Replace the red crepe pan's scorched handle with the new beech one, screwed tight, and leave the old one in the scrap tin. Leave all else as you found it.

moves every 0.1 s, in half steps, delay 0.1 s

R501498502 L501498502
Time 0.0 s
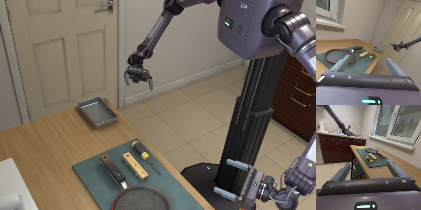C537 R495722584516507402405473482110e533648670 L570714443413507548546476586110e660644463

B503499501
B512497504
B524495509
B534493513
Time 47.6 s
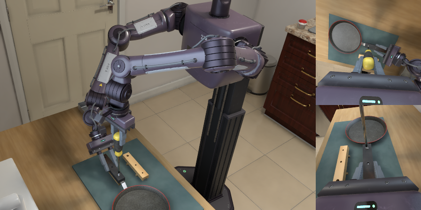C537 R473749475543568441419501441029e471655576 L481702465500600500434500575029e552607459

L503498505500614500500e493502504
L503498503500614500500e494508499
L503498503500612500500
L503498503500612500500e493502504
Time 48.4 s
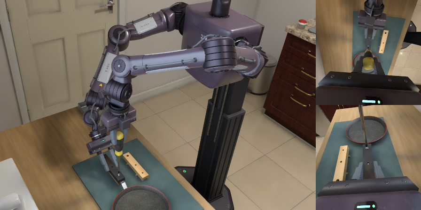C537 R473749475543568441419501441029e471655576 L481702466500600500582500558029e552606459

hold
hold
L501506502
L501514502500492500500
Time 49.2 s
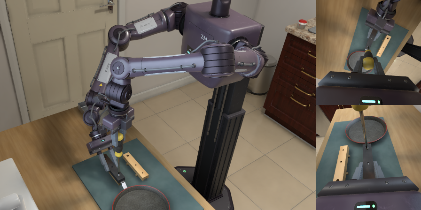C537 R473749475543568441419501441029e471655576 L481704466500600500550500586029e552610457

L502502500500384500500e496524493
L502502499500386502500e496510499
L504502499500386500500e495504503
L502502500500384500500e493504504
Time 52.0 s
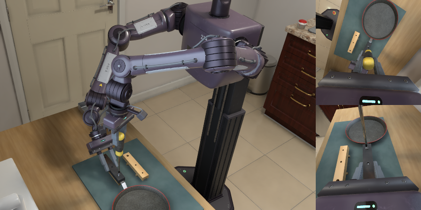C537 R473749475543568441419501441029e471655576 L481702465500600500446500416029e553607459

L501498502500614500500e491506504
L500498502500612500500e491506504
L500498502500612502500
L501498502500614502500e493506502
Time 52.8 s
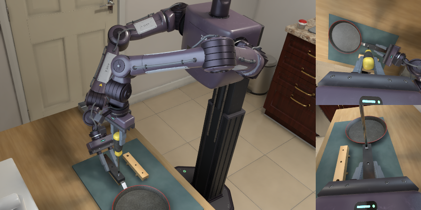C537 R473749475543568441419501441029e471655576 L480702465500600500434500575029e552607459

L501498504500612502500e493502504
L503498505500614502500e494510499
L503498503500614500500e493506502
L503498503500614500500e493504504
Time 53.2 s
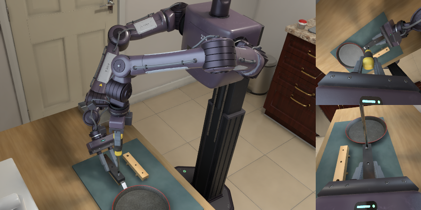C537 R473749475543568441419501441029e471655576 L480702465500600500516500599029e552607459

L503498503500614500500e493504502
L503498503500606500500e493502504
L503498503500564500500
L503498503500522500500
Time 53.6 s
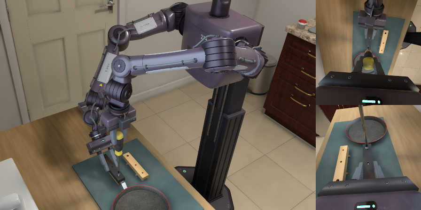C537 R473749475543568441419501441029e471655576 L481702466500600500578500562029e553607459

hold
hold
L501506502
L501512502500492500500
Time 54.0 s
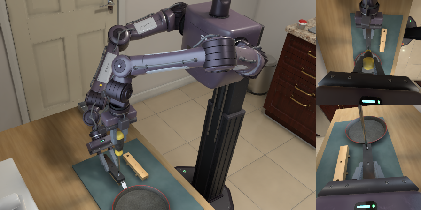C537 R473749475543568441419501441029e471655576 L481702466500600500584500554029e553606459

L501510502500452500500
L501502502500408500500
L501502502500390500500
L500502500500386500500
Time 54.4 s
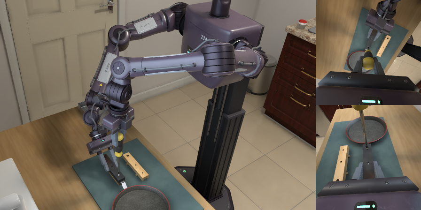C537 R473749475543568441419501441029e471655576 L481703466500600500559500581029e552610457

L502502500500386500500
L502502500500386500500e497514497
L502502499500386500500e495502503
L504502501500386500500e495502503
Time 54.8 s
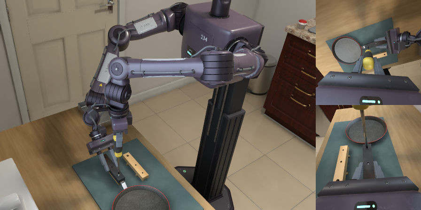C537 R473749475543568441419501441029e471655576 L480703465500600500466500594029e552614455

L504502501500386500500e495500505
L504502501500386500500e493506502
L504502501500386500500e493502504
L504502501500386500500
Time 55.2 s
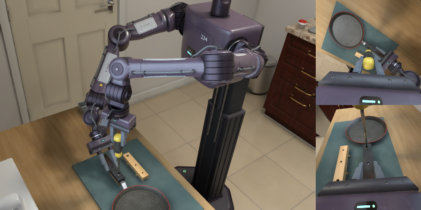C537 R473749475543568441419501441029e471655576 L481703465500600500406500535029e552614455

L504502501500386500500e493506502
L504502501500384500500e493502504
L503502503500384500500e495502503
L503502503500386500500e493502504
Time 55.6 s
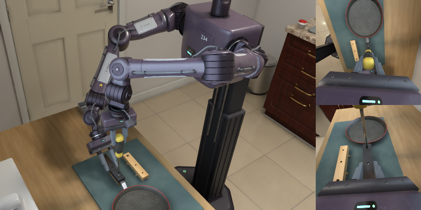C537 R473749475543568441419501441029e471655576 L481703465500600500413500450029e552614455

L503502503500386500500e493504502
L503502503500386500500e493506502
L503502503500386500500e496508501
L503502503500386500500e495502503
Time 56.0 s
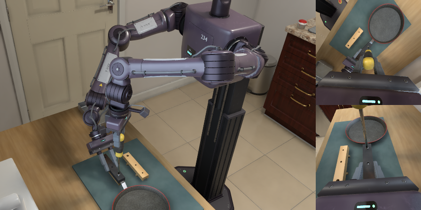C537 R473749475543568441419501441029e471655576 L481703465500600500482500402029e552614455

L503502503502386500500e496506501
R501498502500500500512 L503500503500394500500
L503490503500434500500
L504478501e499486506
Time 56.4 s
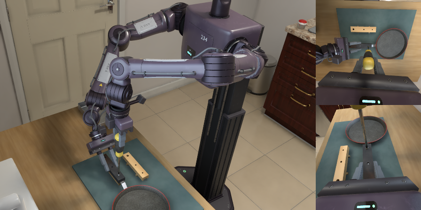C537 R473749475543568441419501441029e471655576 L481703466500600500558500419029e553615454

L507470496e503470511
L516468486500502500500e509476504
L532468463500506500500e527482490
R502496500 L546468442500510500500
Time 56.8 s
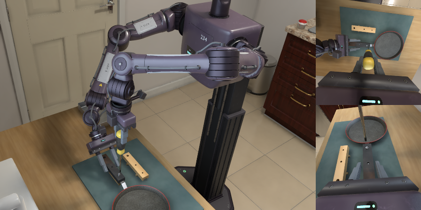C537 R473749475544568441419501441041e471655576 L483697463500600500560500420029e555611455

R504484501 L558474428500512500500
R505470497 L560480427500512500500
R514464485 L548486442500510500500
R526464472 L530490462498508500500
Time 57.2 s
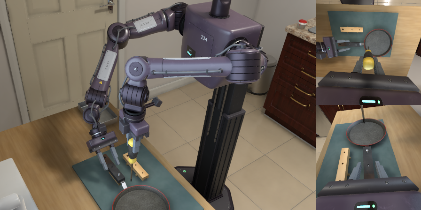C537 R474745474543568441419501441041e471653577 L495692447500600501553501415029e568608449

R527476468 L515494483
R521490474
R512496486 L501498504
hold
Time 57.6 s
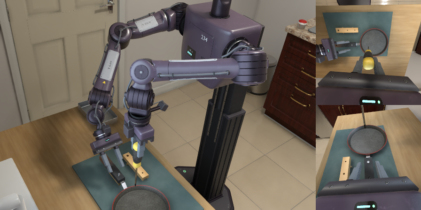C537 R479741467543568441419501441041e472651573 L498692443500600500551500414029e571608447

hold
R503498505
hold
hold
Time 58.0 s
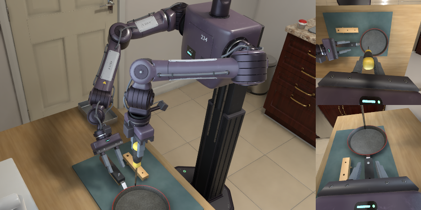C537 R479741467543568441419501441041e472651572 L498692443500600500551500414029e571608447

hold
R504502499500500500483
R507504496
R512508493
R513510489
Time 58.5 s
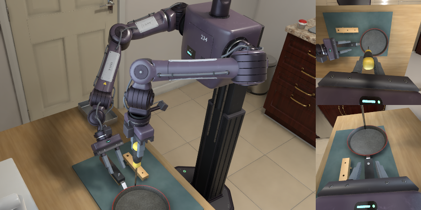C537 R480742466544568441419501441041e473652571 L498692443500600500551500414029e571608447

R511508490
R505506497498500501475
hold
R501498504500500500500
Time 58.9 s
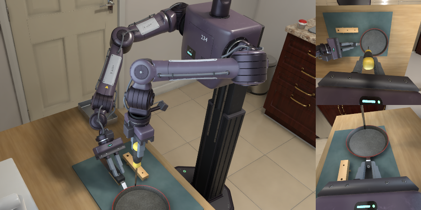C537 R482744464543568441419500441010e475654569 L498692443500600500551500414029e571608447

hold
hold
hold
R503494503
R501488504
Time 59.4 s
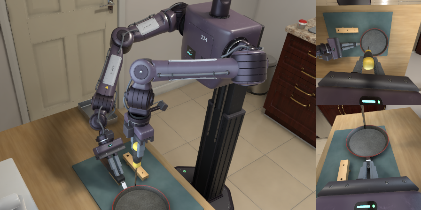C537 R482744464543568441419500441008e475654569 L498692443500600500551500414029e571608447

R501478504
R503472505
R507468506
R513470507
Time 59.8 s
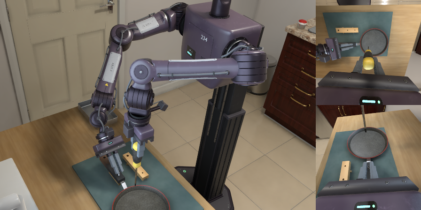C537 R482741464543568441419500441008e474651570 L498692443500600500551500414029e571608447

R531480514
R552492524
R560502526
R561512526
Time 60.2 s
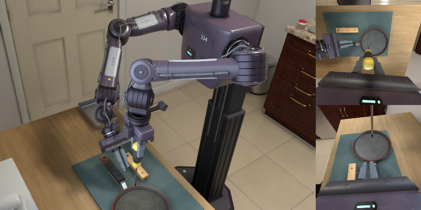C537 R487737466543568441419500441008e471647574 L498692443500600500551500414029e571608447

R558520525
R552522524
R537518518
R524512512
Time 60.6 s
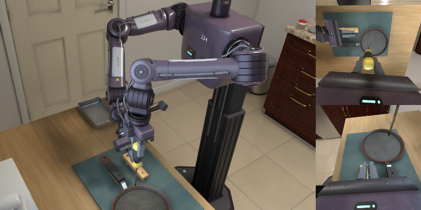C537 R501740471543568441419500441008e470648576 L498692443500600500551500414029e571608447

R513506507
hold
hold
hold
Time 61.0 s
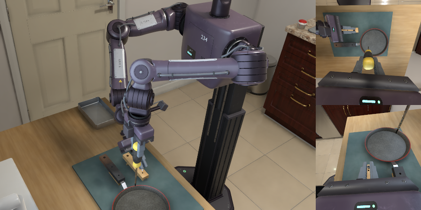C537 R504742473543568441419500441008e470649576 L498692443500600500551500414029e571608447

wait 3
R501502504
R502508507
R502516509
R500520506
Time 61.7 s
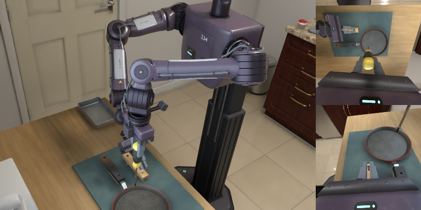C537 R505744473543568441419500441008e470650576 L498692443500600500551500414029e571608447

R501522504
R503520505
R501514502
R501510502500500500514
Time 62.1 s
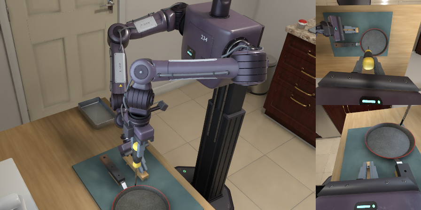C537 R505749474543568441419500441008e471653576 L498692443500600500551500414029e571608447

hold
R501500504
hold
hold
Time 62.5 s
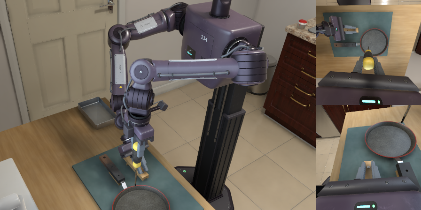C537 R505750474544568441419501441022e472654575 L498692443500600500551500414029e571608447

hold
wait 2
R497488505500500500528
R492478508
R476466512
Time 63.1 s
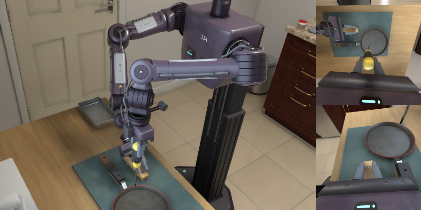C537 R504749474544568441419501441022e471654576 L498692443500600500551500414029e571608447

R457460516
R438464515
R424476514
R419490516
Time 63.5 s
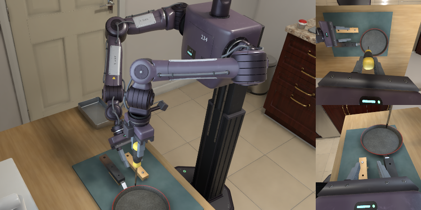C537 R495742476543568441419501441050e468648580 L498692443500600500551500414029e571608447

R419500518
R423506517
R432506516
R453504513
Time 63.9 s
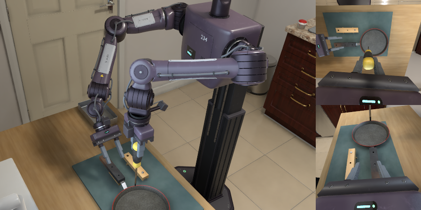C537 R475742480544568441419501441050e467648583 L498692443500600500551500414029e571608447

R473502510
R488500505
hold
hold
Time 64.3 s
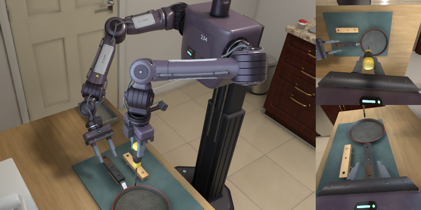C537 R469742481544568441419501441050e467649582 L498692443500600500551500414029e571608447

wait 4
R504504499
R508510492
R515518483
R519522476
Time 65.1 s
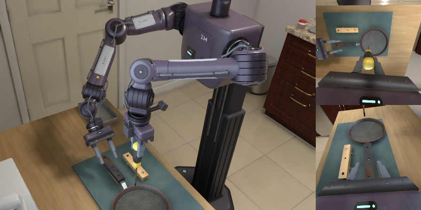C537 R470744480544568441419501441050e468651581 L498692443500600500551500414029e571608447

R518520480
R511510488500500502460
R505504497500500502460
R501500502498500500460
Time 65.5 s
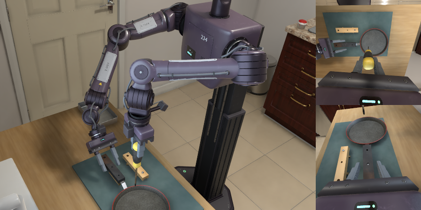C537 R473748475544568442419501441050e471655576 L498692443500600500551500414029e571608447

hold
R501496504500500500460
R501496502500500500470
R501498502
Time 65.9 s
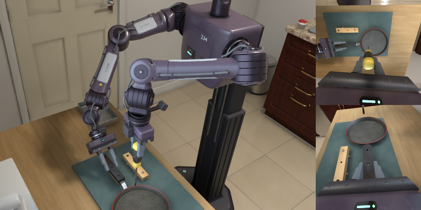C537 R473748475544568441420500441030e471655576 L498692443500600500551500414029e571608447

hold
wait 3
R501492502
R501486504
R500476506
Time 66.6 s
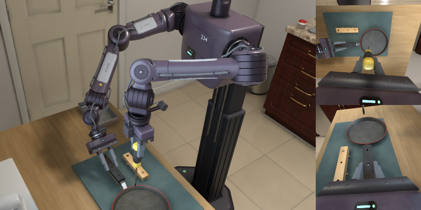C537 R473748475544568441420501441029e471655576 L498692443500600500551500414029e571608447

R497468512
R492464533
R485466558500502500500
R478478585
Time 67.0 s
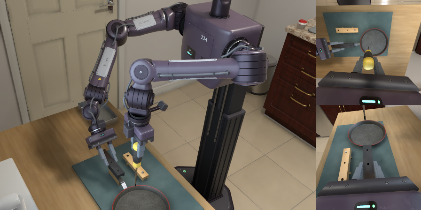C537 R472742478543568441419500441029e468650581 L498692443500600500551500414029e571608447

R471488606500502500500 L501496504500500500500
R468492616500502500500e481492596
R468494618500502500500e489500600
R468496618500502498500e497496592
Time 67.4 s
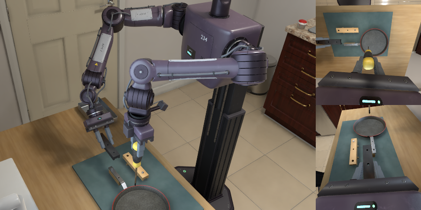C537 R466739499542568440418500443029e463644600 L498691443500600500551500414029e571608447

R468498616500502498500e504498588
R469504614500502500500e509504585 Le490496506
R467508611500504500500e514504576 L503498503
R469512612e517500564
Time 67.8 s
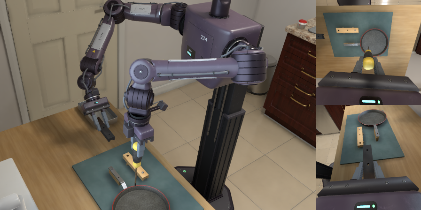C537 R459739525540568439417500445029e463643622 L498692443500600500551500414029e571608448

R470516610500502500500e516508558
R469514606500502500500e520510553
R471514604500502500500
R475514599500502500500
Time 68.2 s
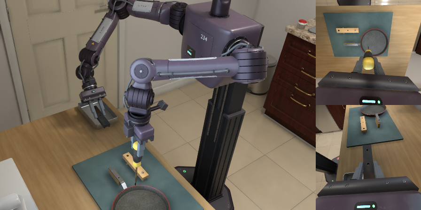C537 R451742549539568438415500447029e468644637 L498691443500600500551500414029e571607448

R477512589500502500500
R484508564502502500500
R491504537
R496502517
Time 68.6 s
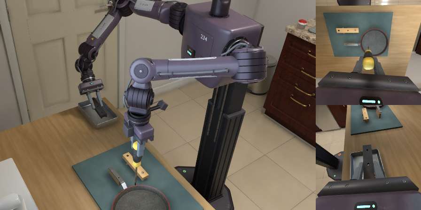C537 R446745568538568437414500448029e472643645 L498691444500600500551500414029e571607448

hold
hold
hold
hold
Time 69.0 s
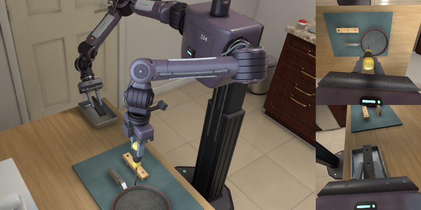C537 R445745570538568438414500448029e472643645 L498692443500600500551500414029e571608448

hold
hold
R505498497
hold
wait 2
